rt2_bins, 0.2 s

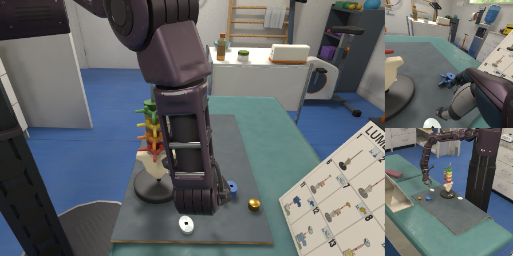R 205 -458 96, 3 47 -88, 100 -7 -1, 29, tips 13 11 104, 13 68 105, 5 37 62, -8 34 56, -18 33 50. Base. Camera -80 -731 525, 57 63 -53, 75 -67 2

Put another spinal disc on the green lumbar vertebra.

0 111 126 119 127 129 100 162 128 128 128 128 128 128 128 128 128 128 128 128 128 128 128 128 128 128
